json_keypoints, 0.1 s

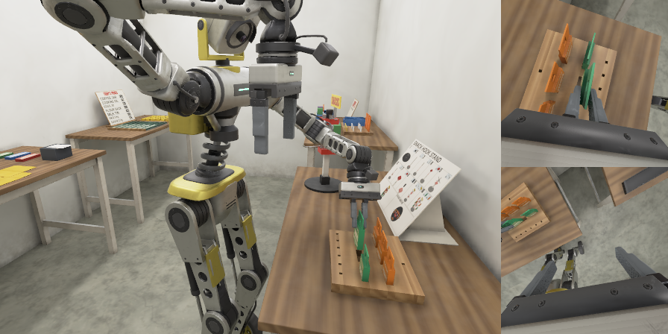R 348 -319 1165, 0 0 -100, 0 -100 0, 110. L 461 51 844, 16 -47 -87, -95 -31 -1, 15. Base. Camera 541 -782 1277, -44 84 -31, 89 46 -1
{"right": {"points": [348.4, -319.4, 1285.2, 348.4, -254.4, 1165.2, 348.3, -384.4, 1165.2]}, "left": {"points": [441.6, 107.4, 947.9, 444.2, 45.1, 843.9, 477.8, 56.2, 844.1]}, "base": [0.0, 0.0, 0.000]}

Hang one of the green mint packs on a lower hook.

{"right": {"points": [348.0, -319.2, 1285.5, 348.1, -254.2, 1165.4, 348.0, -384.2, 1165.5]}, "left": {"points": [414.4, 115.7, 975.9, 426.8, 54.2, 872.4, 456.1, 68.7, 872.4]}, "base": [-0.1, 0.0, 0.000]}
